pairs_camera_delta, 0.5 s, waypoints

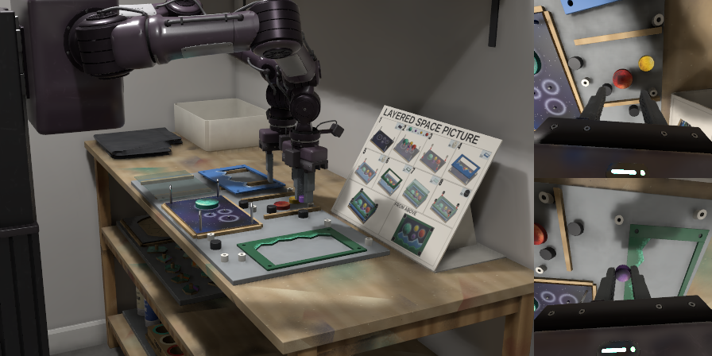R 84 41 1658, 0 96 28, 57 23 -78, 23. L 39 -4 1827, 0 96 28, 98 -6 21, 52. Base. Camera 609, 0 -96 -28

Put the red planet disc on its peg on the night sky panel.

R: position x=+0 y=+0 z=+0 grip=-22 | L: position x=+0 y=+66 z=+19 | base forward=+0 left=+0 turn_left=+0.0
